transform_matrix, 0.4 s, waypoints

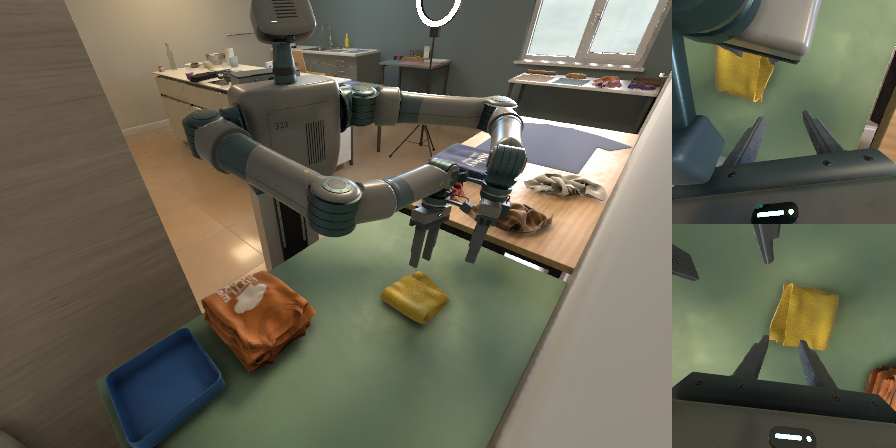R 462 195 89, 7 -18 -98, 19 -96 19, 56. L 550 298 135, 0 -14 -99, -53 84 -12, 70. Base. Camera 936 -346 699, -72 40 -57, 51 86 -4
right matrix: 0.980 0.188 0.071 0.462 0.198 -0.963 -0.182 0.195 0.034 0.193 -0.981 0.089; gripper: 0.056
left matrix: -0.849 -0.528 0.005 0.550 -0.523 0.841 -0.139 0.298 0.070 -0.121 -0.990 0.135; gripper: 0.070
base: 0.000 0.000 0.000

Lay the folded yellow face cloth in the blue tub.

right matrix: 0.981 0.190 0.044 0.492 0.195 -0.961 -0.198 0.193 0.005 0.203 -0.979 0.084
left matrix: -0.476 -0.879 0.019 0.503 -0.877 0.472 -0.091 0.359 0.071 -0.060 -0.996 0.180
